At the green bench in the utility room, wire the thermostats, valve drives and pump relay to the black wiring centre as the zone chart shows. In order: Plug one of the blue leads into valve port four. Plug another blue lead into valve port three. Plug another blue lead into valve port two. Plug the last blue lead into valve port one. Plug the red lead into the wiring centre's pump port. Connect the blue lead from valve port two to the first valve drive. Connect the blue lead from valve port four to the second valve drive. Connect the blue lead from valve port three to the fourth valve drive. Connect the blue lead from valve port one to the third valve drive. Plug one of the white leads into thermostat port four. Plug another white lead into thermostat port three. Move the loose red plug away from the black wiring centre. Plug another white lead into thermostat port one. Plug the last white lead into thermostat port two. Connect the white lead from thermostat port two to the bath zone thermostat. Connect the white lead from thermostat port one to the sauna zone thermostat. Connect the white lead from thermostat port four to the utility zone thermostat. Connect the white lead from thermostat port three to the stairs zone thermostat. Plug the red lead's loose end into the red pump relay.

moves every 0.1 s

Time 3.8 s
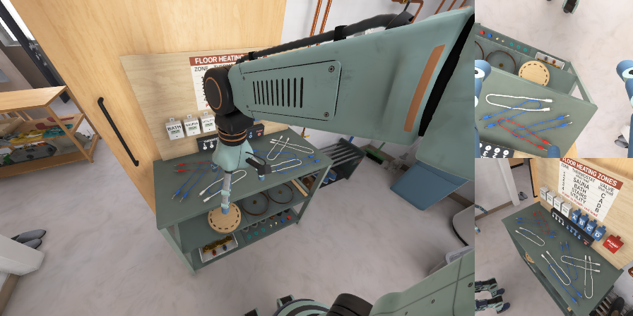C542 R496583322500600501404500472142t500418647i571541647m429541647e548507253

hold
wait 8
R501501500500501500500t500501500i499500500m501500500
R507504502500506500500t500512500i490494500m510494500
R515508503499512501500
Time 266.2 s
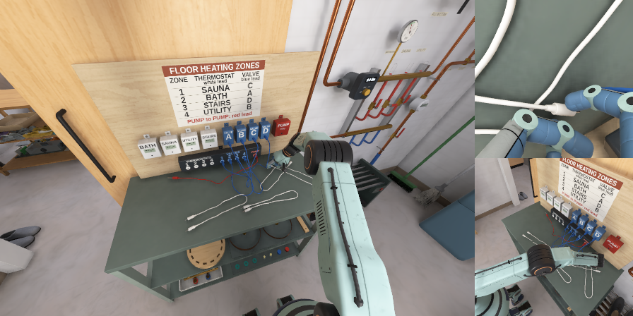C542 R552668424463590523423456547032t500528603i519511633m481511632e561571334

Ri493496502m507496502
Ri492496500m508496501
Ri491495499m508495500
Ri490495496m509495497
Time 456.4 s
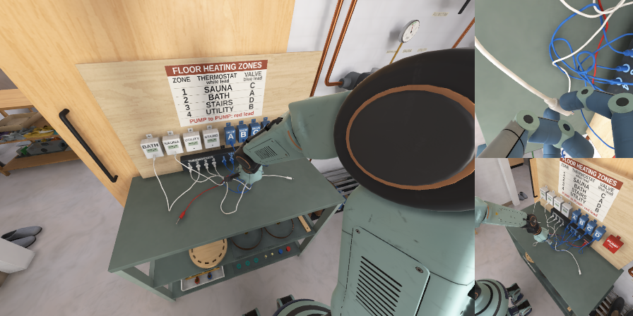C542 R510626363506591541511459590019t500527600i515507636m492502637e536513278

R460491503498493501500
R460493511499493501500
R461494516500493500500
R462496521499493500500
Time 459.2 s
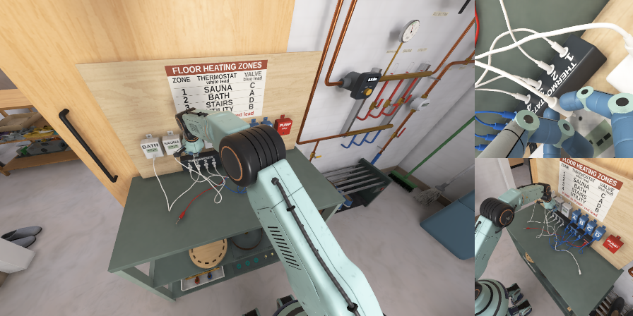C542 R447624402485593534461462584019t500527600i515507636m492502637e505548311

R502498504500493500500
hold
hold
hold
R499500502
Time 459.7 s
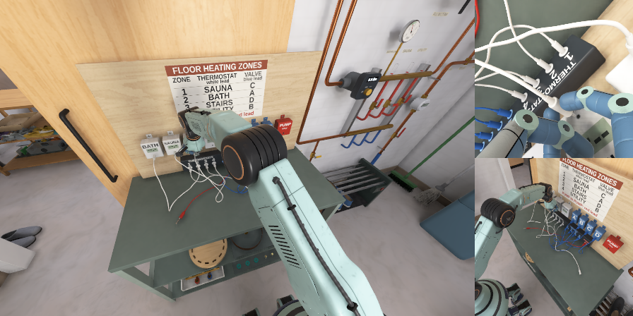C542 R448623403483593534458462582019t500527600i515507636m492502637e506548311

R499499504
R499499505500501500500
R499499504500503500500
R500499502500506500500
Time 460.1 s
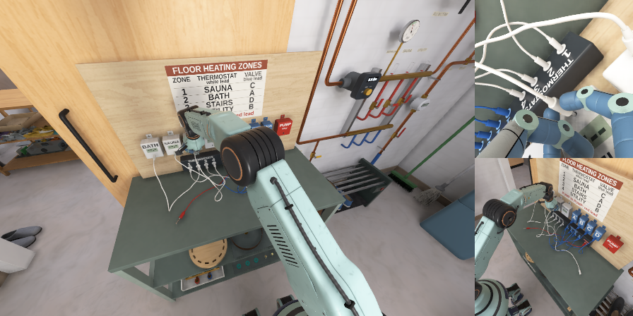C542 R447623404484593534459462583019t500527600i515507636m492502637e506550312

R500498502500508500500
R499498502500506500500
R499499503
R499501504
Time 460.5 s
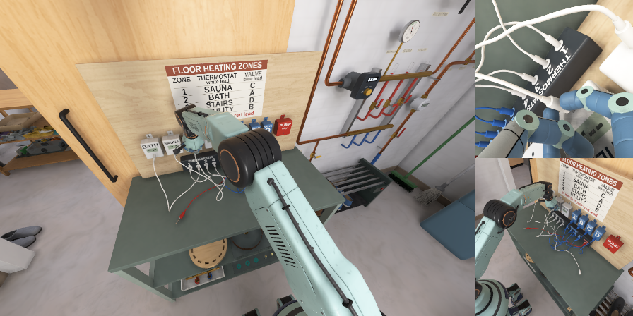C542 R447622405487593535466462586019t500527600i515507636m492501637e504552313

R500502505
R500501505
R499499504
hold
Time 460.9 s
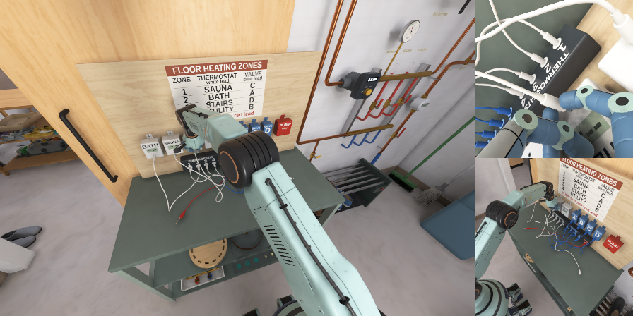C542 R447622407487593535466462586019t500527600i515506636m492501637e504554314

R500499501
hold
hold
hold
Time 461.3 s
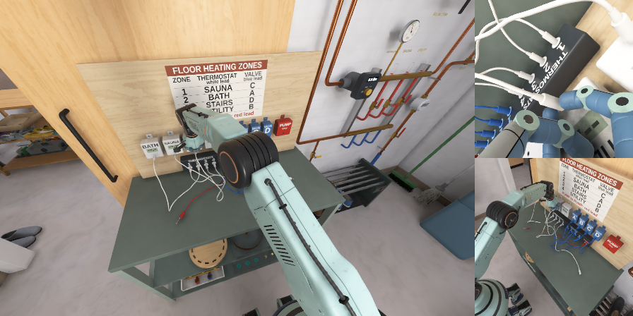C542 R447622407487593535466462586019t500527600i515506636m492501637e504554314

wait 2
Rm505499498
Rm506498498
Rt500501501m506497498
Rt500501502m506497498
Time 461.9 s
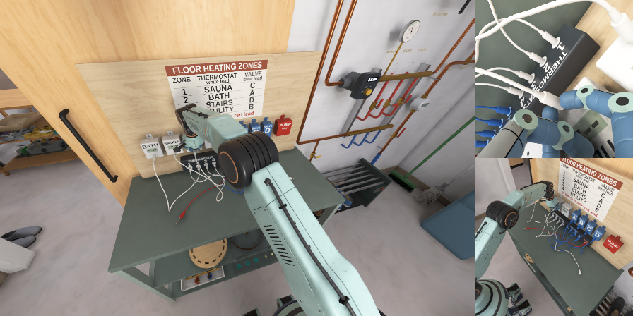C542 R447622407487593535466462586019t500528600i516506636m493499638e504554314

Rt500501502m506497497
hold
hold
hold
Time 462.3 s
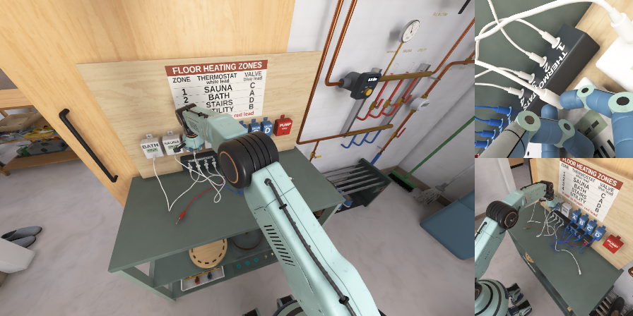C542 R447622407487593535466462586019t500528602i516507636m494498638e504554314

hold
hold
Rt500498498i493497501m513497490
Rt500497499i489494492m513496488
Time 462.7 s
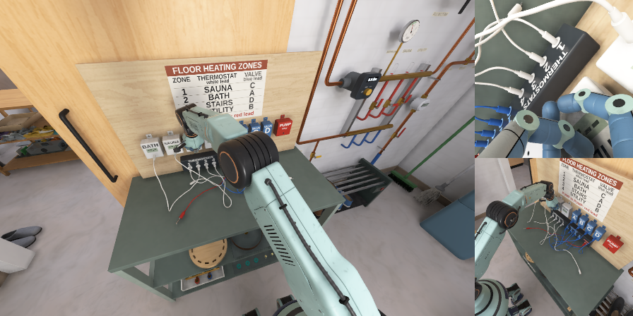C542 R447622407487593535466462586014t500528601i511506636m503495631e504554314

Rt500498498i488493490m513496488
Rt500501500i488493490m510497488
Rt500502501i489493489m507499490
Ri489493489m506500491
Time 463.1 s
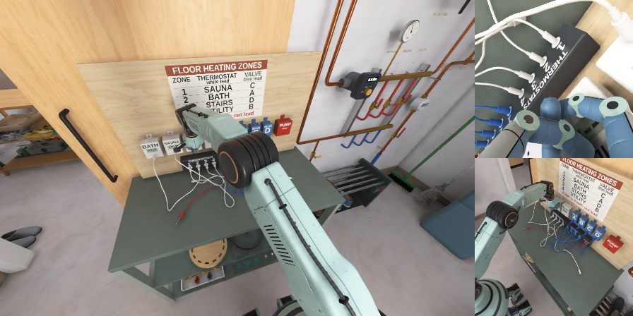C542 R447622407487593535466462586016t500528599i504504631m511491620e504554314

Rt500500501m505500491
Rt500499500i490493489m506500491
Ri490493489
Ri490493489
Rt500500503i490493489
Rm505500493
Rt500500504i490493489
R499500501t500500504
R498500501t500500504
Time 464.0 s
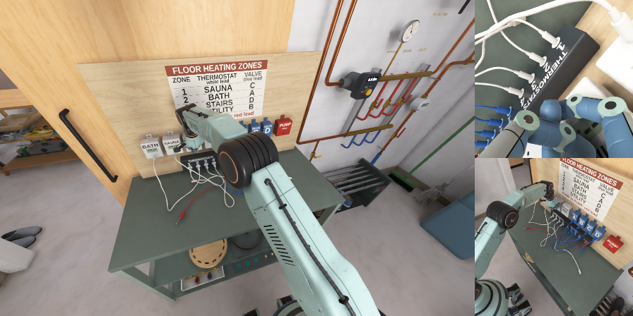C542 R447622407487593535466462586016t500529598i503502630m511491616e504554314

Rt500499504
R500501502t500496501i490493489
R502500503t500493504
R502498503t500492505
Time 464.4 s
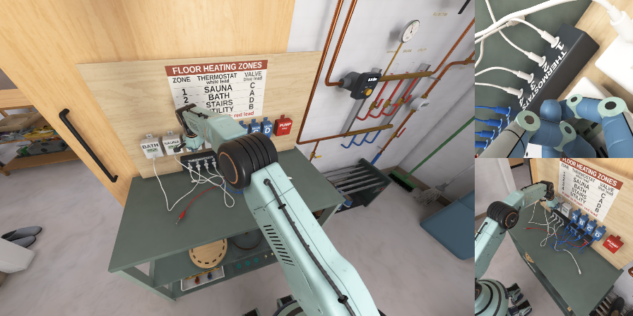C542 R447622408487593535466462586015t500528596i503502630m511491617e504555315

R500497501t500497504
R499497499t500501504i490494489
R499499499t500502505i489494489
R499502500t500502505
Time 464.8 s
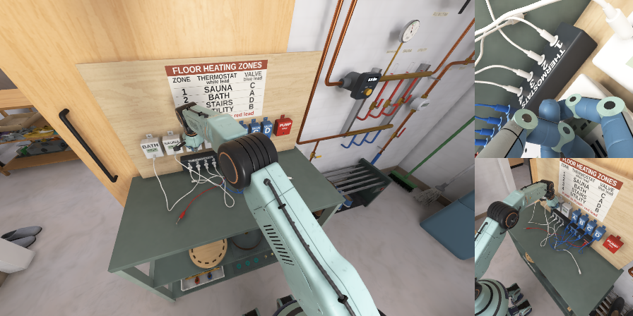C542 R447621408487593535466462586014t500527596i503501630m511490616e504555315

Rt500501505
Rt500501507
Rt500500509
Rt500498511
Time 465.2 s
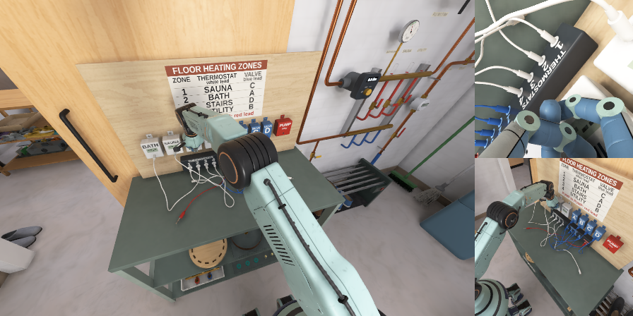C542 R446622408487592536466462586015t500529597i502502630m511490616e504555315

R500500500t500482526i504502503m492507510
R502499493t500443538i515508502m472519516
R505498484499499500500t500435534i517508501m473518513
R509495474499498501500t500455523m482517505
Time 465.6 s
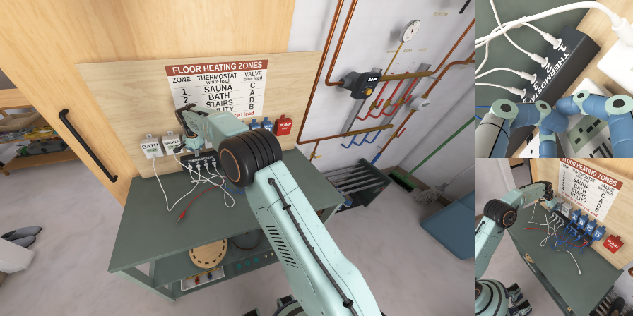C542 R448621404486592535466462586008t500491629i513507632m488501633e505550311

R512494467499496501500t500485504i506504500m493510500
R514496463500492500500t500505499
R516498461500487500500
R518500458499482500500
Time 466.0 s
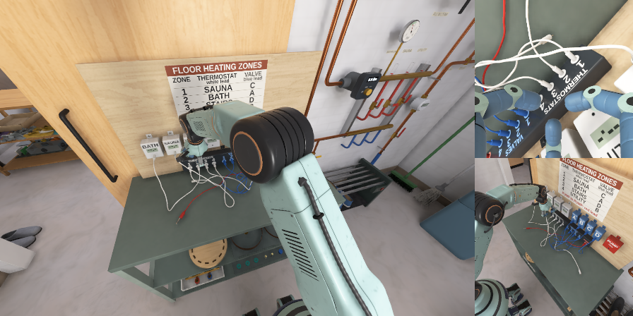C542 R452620391482592534459461582028t500476633i519511632m481510633e513534301

R520501456499480500500
R520501458499480500500
R518501461499481499500
R514501468499484499500
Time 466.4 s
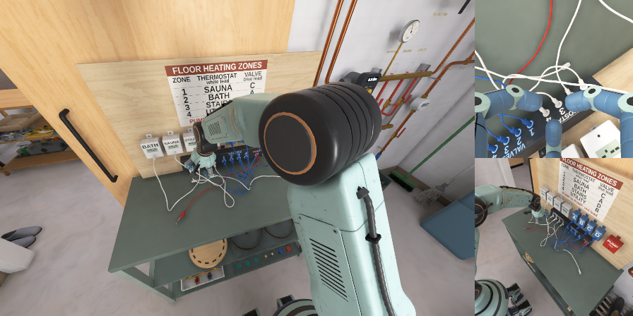C542 R460620373473592528437461567028t500478633i519511632m481511633e522522290

R509501478499489500500
R505501489
R501500498499498500500
hold
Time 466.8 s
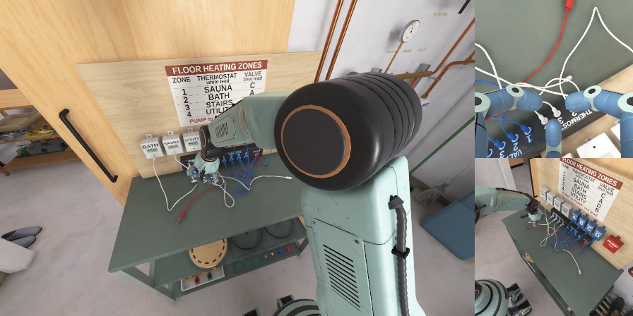C542 R463620364470592524428461558028t500478633i519511632m481511633e525520287

hold
R507508501500501500500
R514517501501502500500
R522527503501503501500
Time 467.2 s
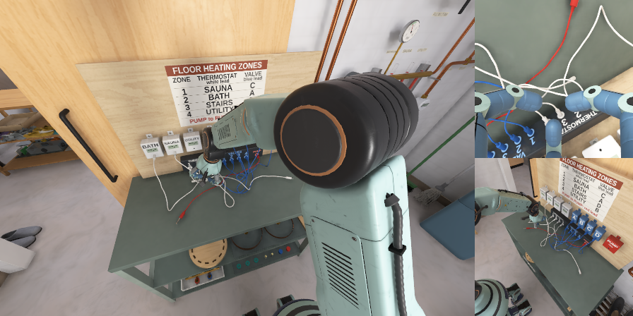C542 R466624365470592524429461559028t500478633i519511632m481511633e525520288

R529535504501504501500
R534540505502505501500
R535542505502505502500
R534542504502504502500
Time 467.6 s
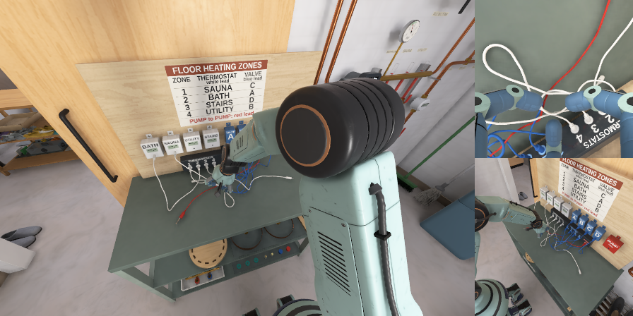C542 R480641367469591528434458562028t500478633i519511632m481511633e527523294

R532539504501504501500
R526531503501503500500
R518521502501502500500
R509511500
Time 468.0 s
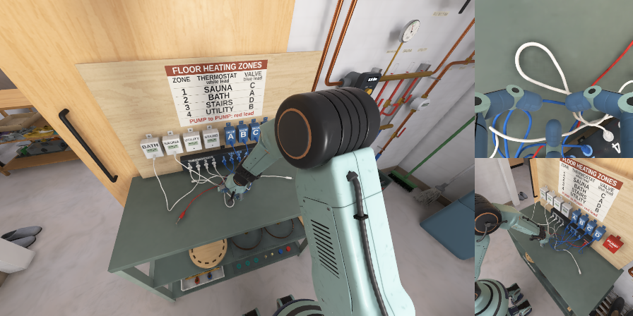C542 R491654368470590531437457564028t500478633i519511632m481511633e528528301

hold
R500500500
hold
hold
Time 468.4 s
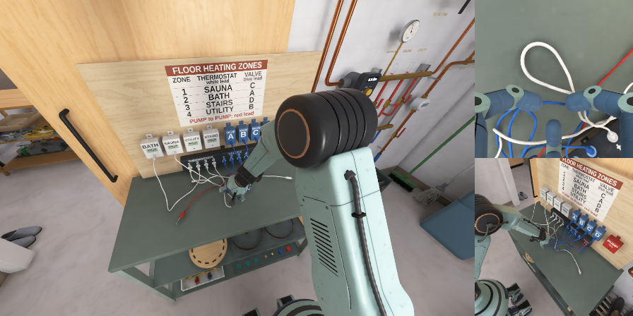C542 R492655368470590531437457564028t500478633i519511632m481511633e528528302

Rt500507503
Rt500508506
Rt500514499
Rt500520490
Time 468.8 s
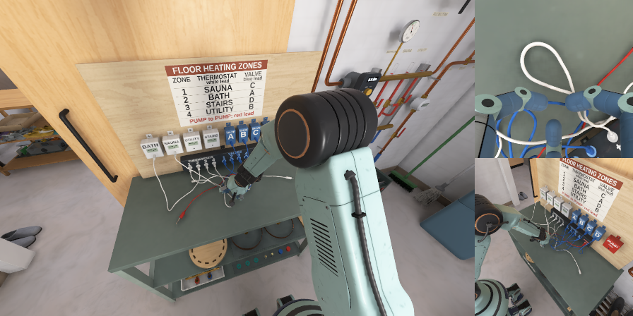C542 R492655368470590531437457564024t500484637i519511632m481511633e528528302

Rt500520489
Rt500518487
Rt500517486
Rt500516484
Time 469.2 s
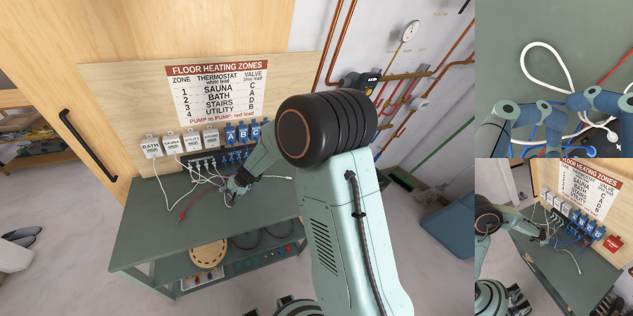C542 R492655368470590531437457564019t500508623i519511632m481511633e528528302

Rt500514484
Rt500512485
hold
hold
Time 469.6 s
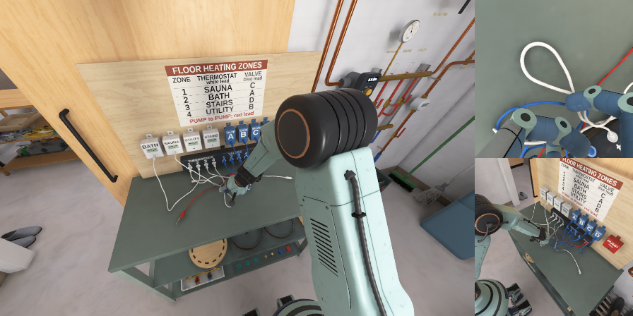C542 R492655368470590531437457564031t500527602i519511632m481511633e528528302

R502506497500499500500
R503513493500497500500t500501500
R503517493500497500500t500501501
R503517495500497500500t500500502
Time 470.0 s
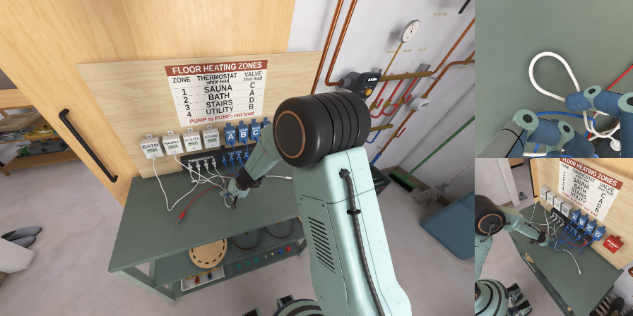C542 R492659366469590530435457563032t500528601i519511632m481511633e528530304

R502516497
R500516498
R500514499
R500512500
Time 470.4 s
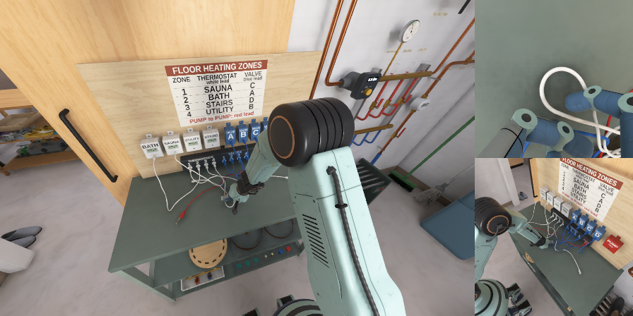C542 R493666365469590529434457562032t500528603i519511632m481511633e527534308

R500507500
hold
hold
hold
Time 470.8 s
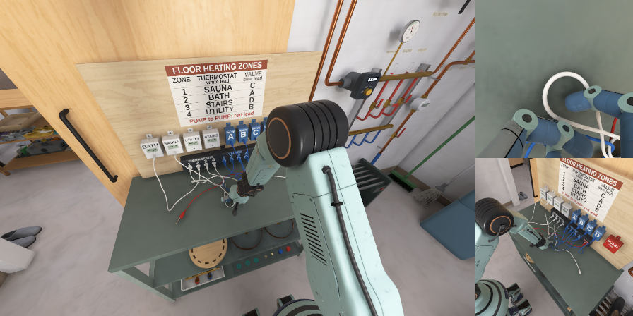C542 R493668365468590529434457562032t500528603i519511632m481511633e526535309

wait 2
Ri494496502m507496502
Ri492495500m508495500
Ri492495499m509495499
Ri490494497m510494496
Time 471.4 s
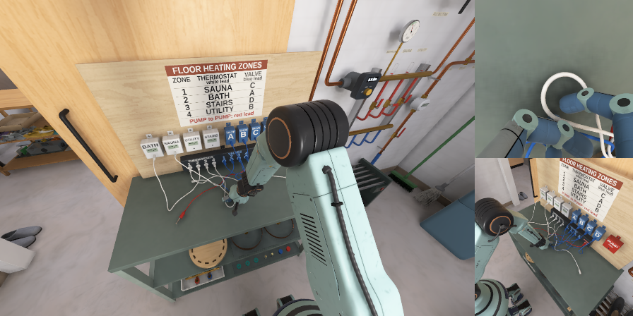C542 R493668365468590529434457562022t500528603i512507633m487507634e527535309

Ri491494496m510494495
Ri491495496m510494495
Rt500500498i491495495m509495495
Rt500500497i490496494m510495494
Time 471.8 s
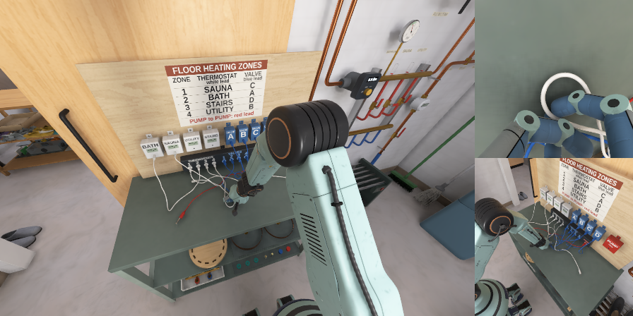C542 R493668365468590529434457562012t500528602i507501631m493502631e527535309

Ri489496493m511496493
Ri489497493m511496493
hold
Rt500500501
R500499500500499500500i488498493m512497493
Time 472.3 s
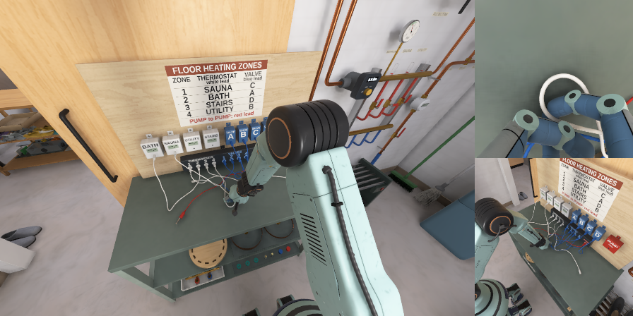C542 R493668365468590529434457562010t500528600i506499631m495499631e527535309

R500492500500496500500t500500502m512497492
R500484500501493501500t500500502
R500478500500491501500i488498492
R500474500500489500500t500500499
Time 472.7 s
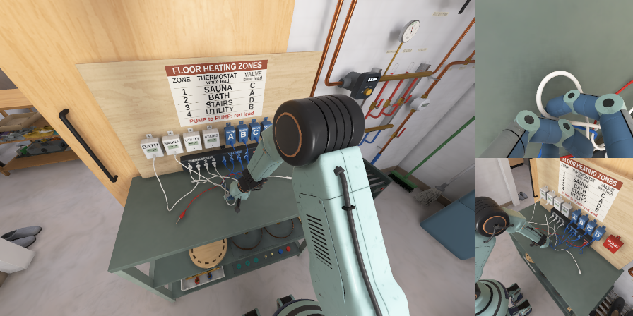C542 R493661365465590526428456554010t500528602i505498631m495498631e529531306

R501472500500488500500t500500498i487498492
R500473499500488500500t500500498
R500472498500489500500
R501473498500490500500i487498491
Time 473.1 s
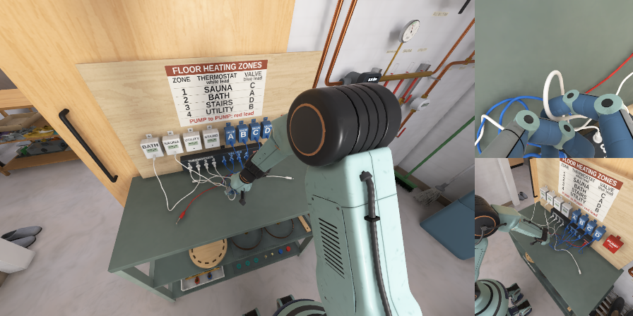C542 R493648364461590520420456540011t500528600i505497631m494498631e532525300

R502473498499490500500
R502473497499491500500t500500501
R501473496500492500500t500500502
R501472496500492500500t500500502
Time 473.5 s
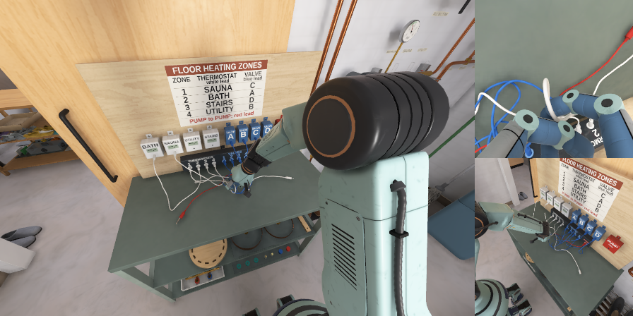C542 R494638363459590515416456531011t500528601i505497631m494497631e535521293

R502473496500492500500
R502473496500493500500t500500498
R502473495500493500500
R502473495499493500500
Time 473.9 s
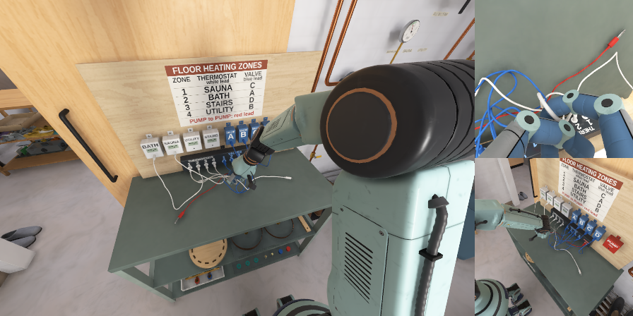C542 R495624360458590511412456520011t500528600i505497631m494497631e537517287

R502473495499493500500
R502473495500493500500
R502473495500493500500t500500501
R502472495500493500500
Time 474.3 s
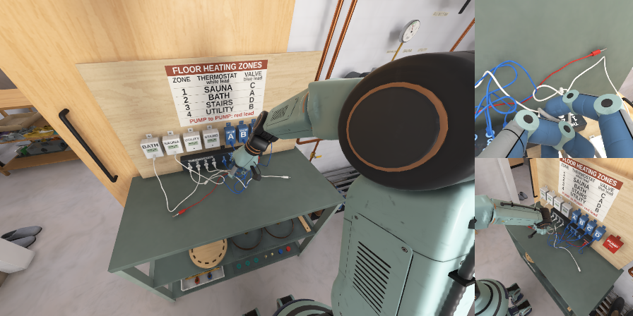C542 R495613358457590506411457511011t500528600i505497631m494498631e539514281

R502475495500494500500t500500502
R502479496499495500500t500500502
R502487496i487498490
R502494497500499500500t500500498i487497489m514498490
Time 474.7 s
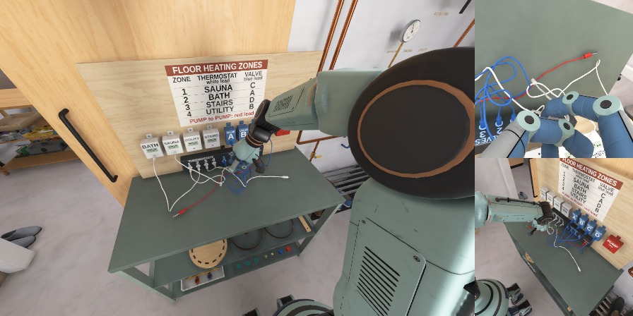C542 R496606357457590503410457506011t500528602i503498632m492499633e540513278

Rm514498490
hold
Rm514498490
hold
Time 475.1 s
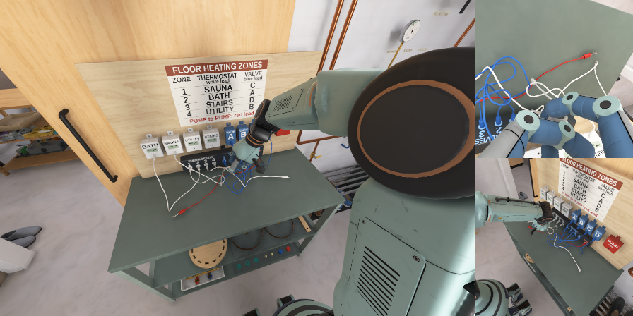C542 R496606357457590503410457505011t500528600i503498632m492499633e540513278

Rt500500501
hold
Rt500500502
Rt500500502
